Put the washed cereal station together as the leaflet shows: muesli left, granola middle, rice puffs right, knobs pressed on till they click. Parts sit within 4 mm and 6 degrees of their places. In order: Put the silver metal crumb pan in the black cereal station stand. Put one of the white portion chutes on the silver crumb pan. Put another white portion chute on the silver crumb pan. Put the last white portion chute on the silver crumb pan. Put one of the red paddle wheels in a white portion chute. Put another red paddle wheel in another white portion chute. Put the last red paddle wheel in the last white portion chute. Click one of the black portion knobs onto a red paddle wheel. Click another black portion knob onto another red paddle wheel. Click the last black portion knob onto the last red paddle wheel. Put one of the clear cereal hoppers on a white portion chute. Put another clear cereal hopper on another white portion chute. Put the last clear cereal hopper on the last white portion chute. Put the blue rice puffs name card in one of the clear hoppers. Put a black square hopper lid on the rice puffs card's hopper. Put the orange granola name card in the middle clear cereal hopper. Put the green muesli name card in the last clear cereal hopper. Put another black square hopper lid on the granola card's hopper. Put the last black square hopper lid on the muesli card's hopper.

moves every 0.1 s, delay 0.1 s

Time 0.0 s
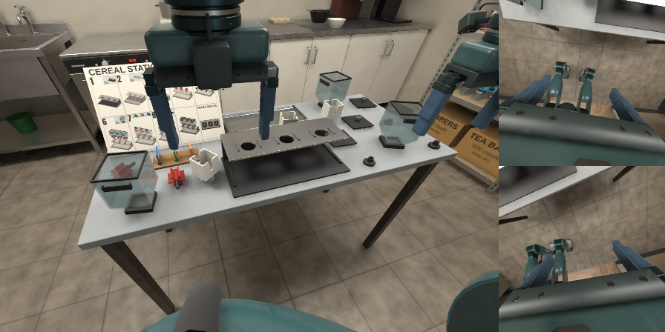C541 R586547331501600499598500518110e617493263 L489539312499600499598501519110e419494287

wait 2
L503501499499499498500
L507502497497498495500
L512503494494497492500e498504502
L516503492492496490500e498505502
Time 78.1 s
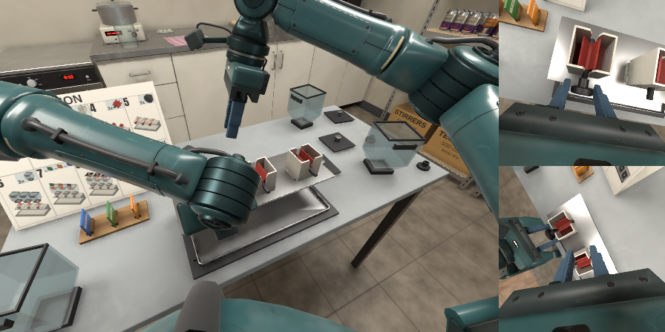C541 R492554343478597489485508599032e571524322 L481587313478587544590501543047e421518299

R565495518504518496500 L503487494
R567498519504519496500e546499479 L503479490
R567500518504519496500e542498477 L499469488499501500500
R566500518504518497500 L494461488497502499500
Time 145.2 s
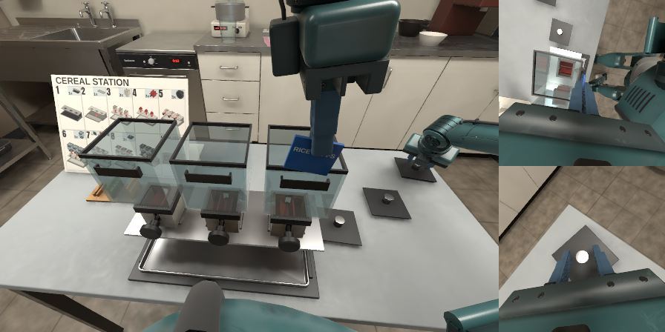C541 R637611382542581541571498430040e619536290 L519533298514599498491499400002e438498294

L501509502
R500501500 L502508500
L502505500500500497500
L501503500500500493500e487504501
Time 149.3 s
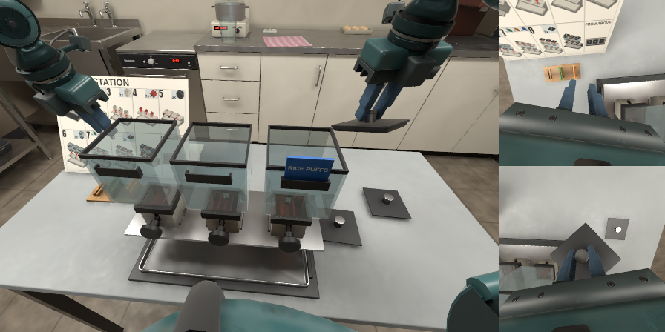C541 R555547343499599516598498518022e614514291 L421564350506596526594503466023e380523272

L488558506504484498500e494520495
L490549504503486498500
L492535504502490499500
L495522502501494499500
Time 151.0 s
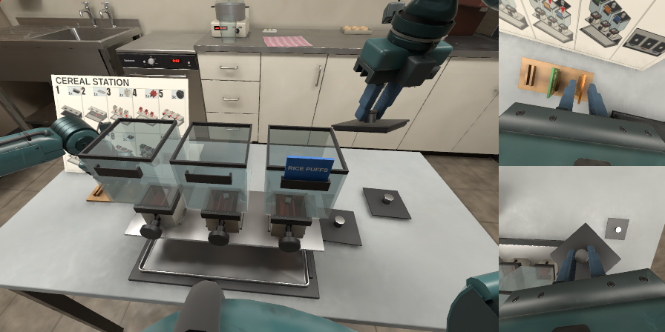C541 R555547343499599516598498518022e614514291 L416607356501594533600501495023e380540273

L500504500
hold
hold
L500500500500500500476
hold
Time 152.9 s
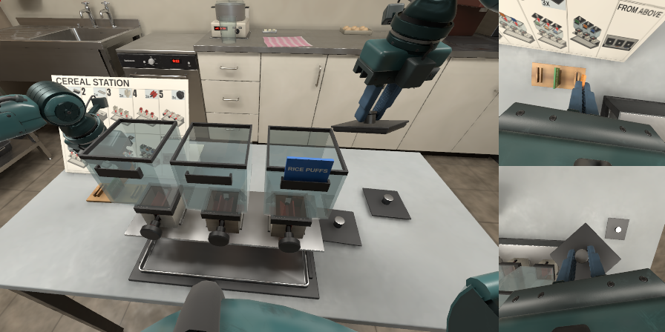C541 R555547343499599516598498518022e614514291 L419587353504595530598502480002e379533272

L517433489496522501500
L517434488496522501500
L517435488497522501500
L517435488497522500500e514471507
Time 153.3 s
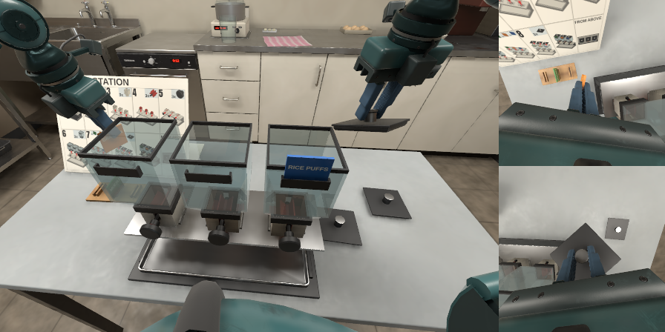C541 R555546343499599516598498518022e614514291 L427558349510597522587502450002e381522273

L518437488498522500500e516471507
L520439486498522499500e517473506
L526449481498522499500
L533461476499522499500
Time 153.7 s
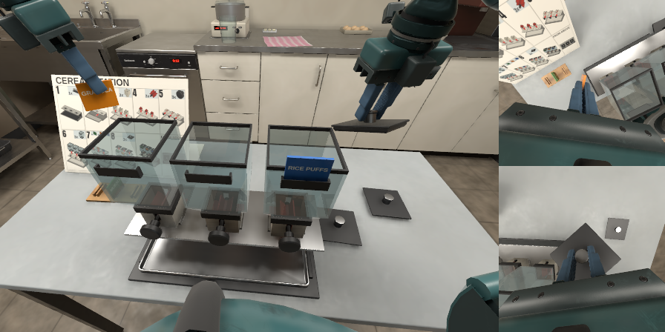C541 R555547343499599516598498518022e614514291 L435532343517597515566499425002e388511276

L542477469500522498500
L549488464500522498500
L554496460499522497500e508496505
L557501458499522496500e510497507
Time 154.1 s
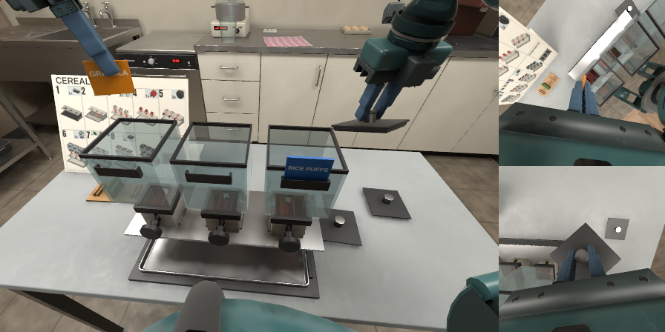C541 R555547343499599516598498518022e614514291 L453523329523597508539498408002e393506278

L556505458500522496500e511499509
L555509459501522496500e513502512
L549511464501519495500e513503512
L542512470501516496500e513503511
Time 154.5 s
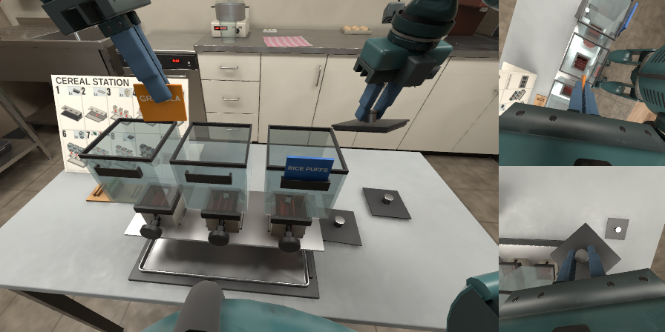C541 R555547343499599516598498518022e614514291 L476525312529596500508498400002e398505282

L530510478501512497500
L519507486500508498500
L509503493500504498500
hold
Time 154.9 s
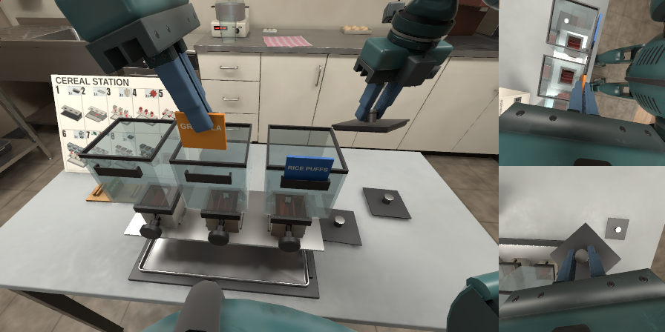C541 R555546343499599516598498518022e614514291 L487529303533594496492498400002e402506286

hold
hold
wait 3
L499503497500499503500
L497506494501499507500
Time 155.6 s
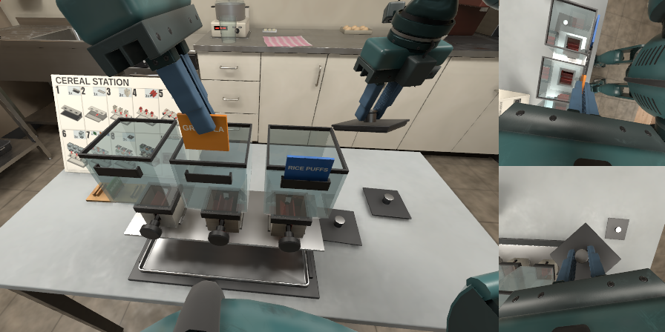C541 R555546343499599516598498518022e614514291 L488529303533594496492499400002e402506286

L498509494501499510500
L501510496501500511500
L502510499500500509500
L502509502500500505500
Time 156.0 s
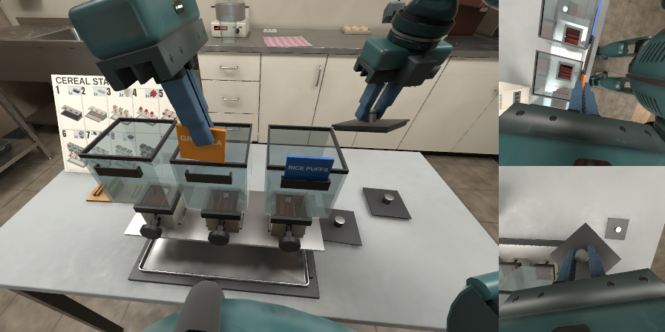C541 R555546343499599516598498518022e614514291 L487532301521598497493499400002e406503287

L500509503
L500509503
L501508501
L502507500
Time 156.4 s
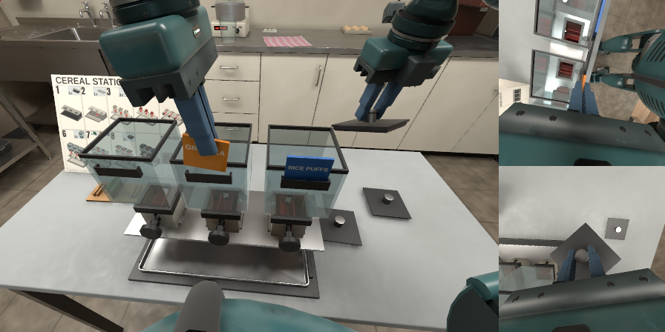C541 R555546343499599516598498518022e614514291 L487536302517599497493499400002e408504288

L502505500500500497500
L501503500500500493500
L499503500500500490500
L497504500499500489500e480513494
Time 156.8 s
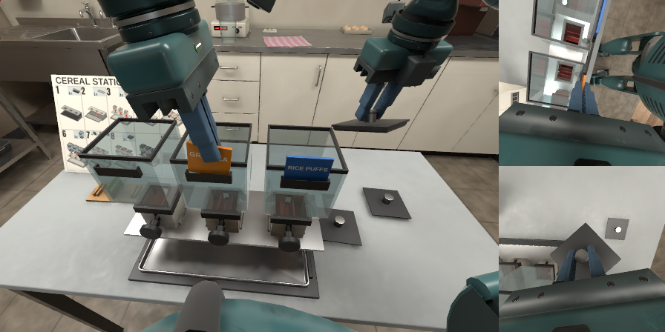C541 R555546343499599516598498518022e614514291 L488538302521598497493499400002e406506288

L497505500499500491500
L498505500500500495500
L499504500
hold
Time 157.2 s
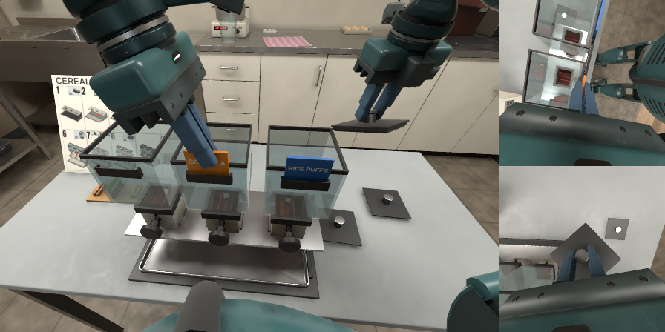C541 R555547343499599516598498518022e614514291 L487540302533594497493499400002e399511286

R500500500
hold
L500501500500500500515
hold
L500500500
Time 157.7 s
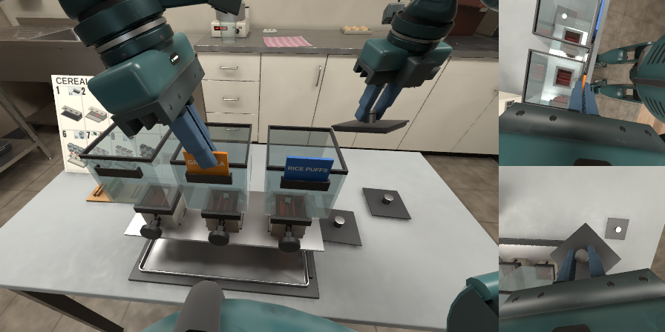C541 R555547343499599516598498518022e614514291 L487540302534594497493499400003e399512286

hold
L500500501
L500498501
L500494501
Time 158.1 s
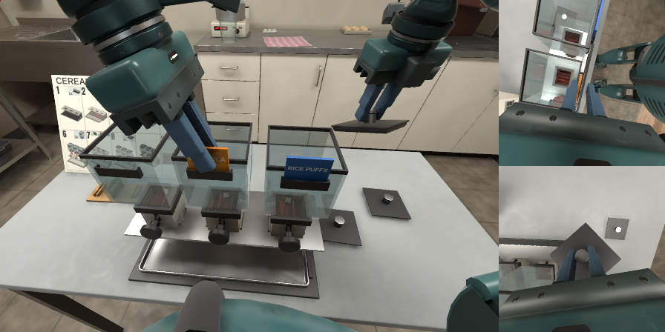C541 R555547343499599516598498518022e614514291 L487540302534594497493499400017e399511286

L497486500500499501500
L492480501499497501506
L481479504499493502500
L468483507499489502500
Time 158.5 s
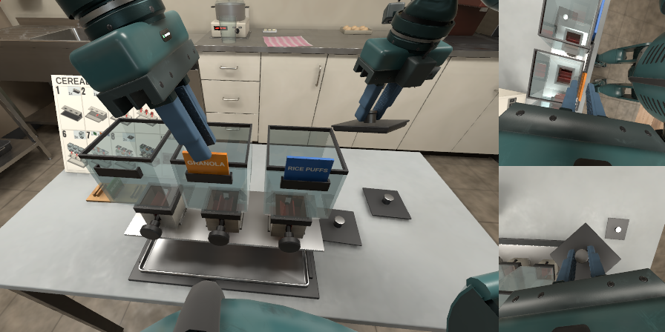C541 R555547343499599516598498518022e614514291 L485535302533594497495499400017e399509285

L453489510499485503500e473498476
L442495513499481504500e468502471
L436498514499479504500e468506469
L435501514499478504500e471509469
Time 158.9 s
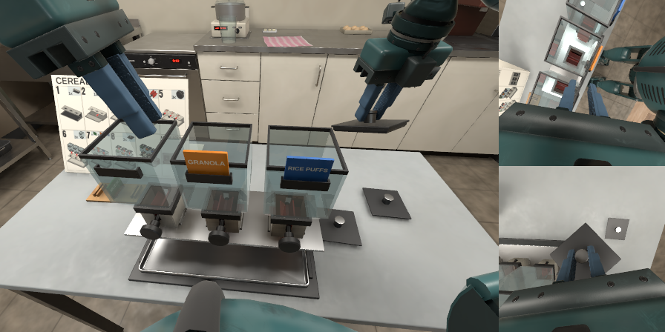C541 R555547343499599516598498518022e614514291 L467530306529596502516498401023e389508276

L437505516499477504500e475511472
L442512519500477503500e479512475
L451523523500477503500
L458533526501477503500
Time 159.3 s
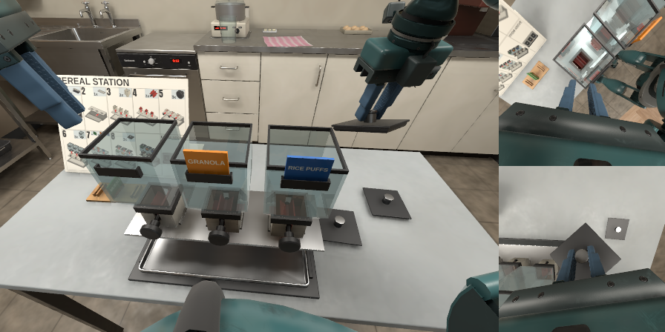C541 R555547343499599516598498518022e614514291 L441532313523597510547498412023e378513264

L466543530501477502500
L471549532502478501500
L473551533502478501500
L472552533502477501500e496517499
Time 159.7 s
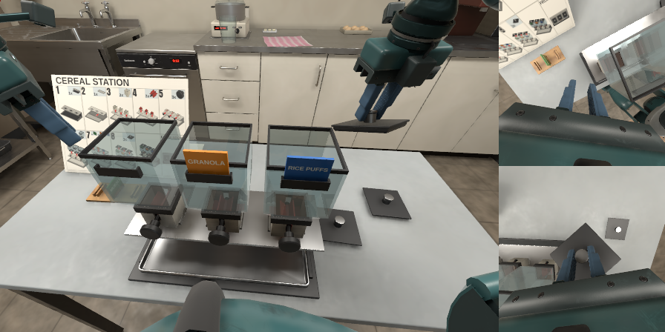C541 R555547343499599516598498518022e614514291 L426549325516597517573500432023e373521260

L473552533503477500500e498515501
L473552533504478499500
L473552534504478499500
L474551533504478499500
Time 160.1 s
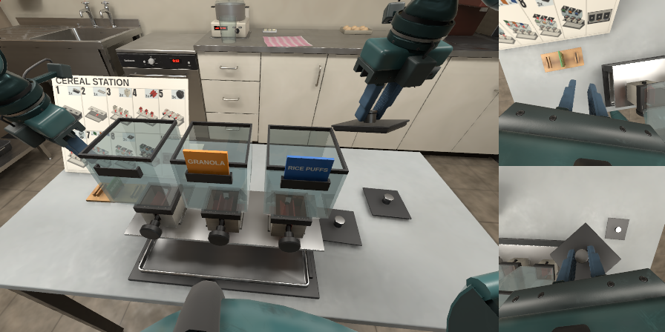C541 R555547343499599516598498518022e614514291 L414571339508597524591502460023e372528261

L477546530505480498500
L480539525505483498500
L485528519503488499500
L492517513502493499500e503503506
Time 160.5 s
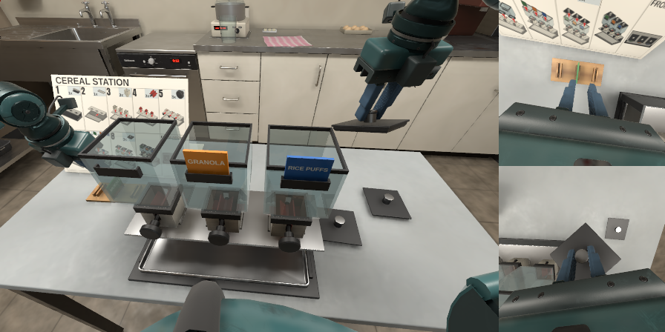C541 R555547343499599516598498518022e614514291 L404590351502595531599502488023e374536264

L497507506502496500500
L499501502
hold
hold
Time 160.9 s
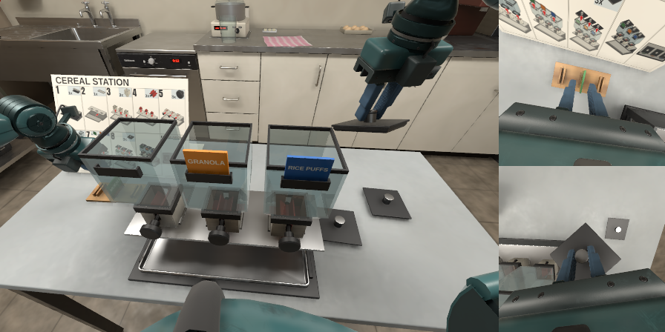C541 R555547343499599516598498518022e614514291 L401595354500594533600502495023e375537266

hold
L501506502
L502512504
L503519505500500499500
L503522505500499499500
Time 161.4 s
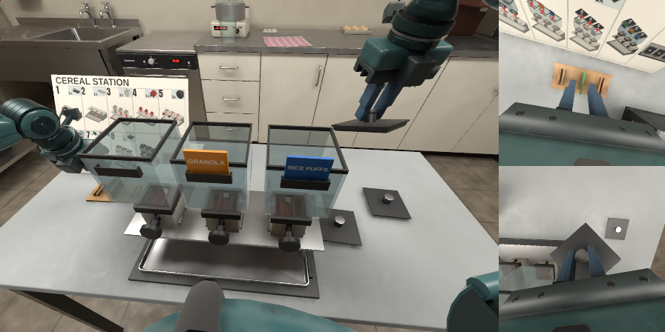C541 R555546343499599516598498518022e614514291 L402597355500594533600502495023e375538267

L501522503
L501518501
L500513500
L500508500
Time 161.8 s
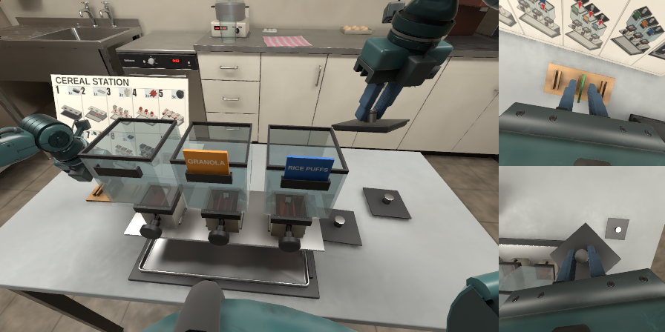C541 R555547343499599516598498518022e614514291 L403606357501594533600501496023e376541268

L500504500
hold
hold
L500500500500500500476
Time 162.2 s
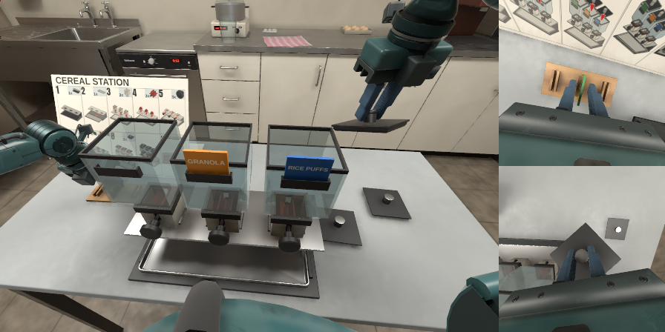C541 R555547343499599516598498518022e614514291 L403608357501594533600501496023e377542269

hold
hold
hold
hold
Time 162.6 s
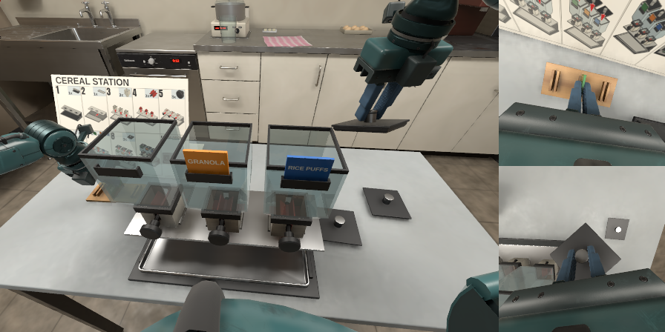C541 R555547343499599516598498518022e614514291 L403608357501594533600501496003e377542269

hold
L500496500
L500490500
L501480499500502500500
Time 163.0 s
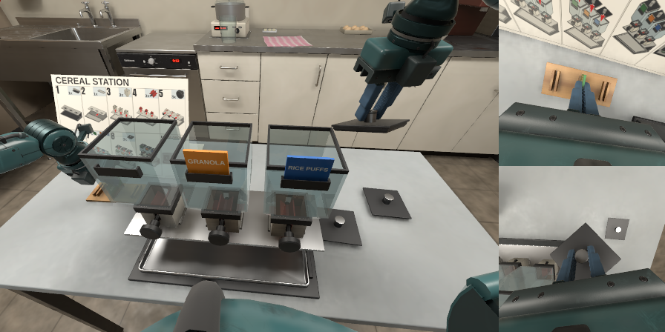C541 R555547343499599516598498518022e614514291 L403607357501594533600501496002e377542268

L504472497499504501500
L508462493498509501500e497483497
L512453489497514501500e498479497
L516447485496519502500e499478498
